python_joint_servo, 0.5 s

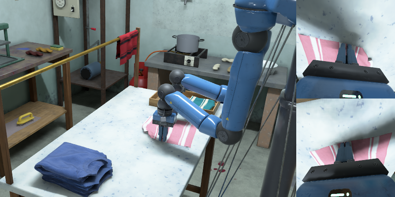R joints -18 1 108 0 -108 -75, 415 -104 13, 0 0 -100, -100 -6 0, 3. L joints -19 -3 112 0 -108 -66, 392 109 13, 0 0 -100, 100 10 0, 8. Torso joints 671. Base. Camera -27 1344 759, 35 -85 -39, -92 -39 5
right.servo_j([-0.322, 0.009, 1.879, -0.001, -1.889, -1.307])
right.gripper.move(0.003)
left.servo_j([-0.331, -0.055, 1.949, -0.002, -1.893, -1.144])
left.gripper.move(0.008)
torso.move(0.671)
base.move(0.000, 0.000, 0.000)

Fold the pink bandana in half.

right.servo_j([-0.326, 0.012, 1.915, -0.005, -1.917, -1.325])
right.gripper.move(0.006)
left.servo_j([-0.325, -0.061, 1.992, -0.005, -1.917, -1.143])
left.gripper.move(0.007)
